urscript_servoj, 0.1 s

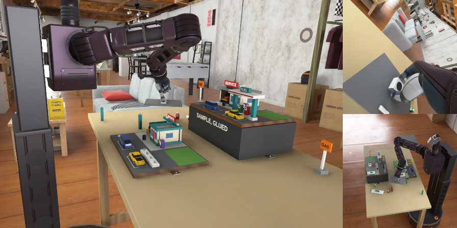R joints 107 41 -120 132 46 -48 48, 429 -42 976, 22 -14 -97, 53 85 0, 15, tips 13 19 105, 12 56 105, 6 37 53, -9 35 47, -18 35 43. Torso joints 681. Base. Camera -161 -990 1187, 54 80 -25, 83 -55 3
servoj([1.8755, 0.7124, -2.0958, 2.3110, 0.8107, -0.8296, 0.8453])
rq_move(207)
set_thumb([0.013, 0.019, 0.105])
set_index([0.012, 0.056, 0.105])
set_middle([0.006, 0.037, 0.053])
set_ring([-0.009, 0.035, 0.047])
set_little([-0.018, 0.035, 0.043])
set_torso([0.681])
set_base([0.000, 0.000, 0.0000])

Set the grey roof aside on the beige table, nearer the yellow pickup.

servoj([1.8765, 0.7107, -2.0954, 2.3097, 0.8130, -0.8299, 0.8447])
rq_move(254)
set_thumb([0.014, 0.037, 0.100])
set_index([0.015, 0.038, 0.099])
set_ring([-0.008, 0.035, 0.047])
set_base([-0.014, 0.008, -0.0983])
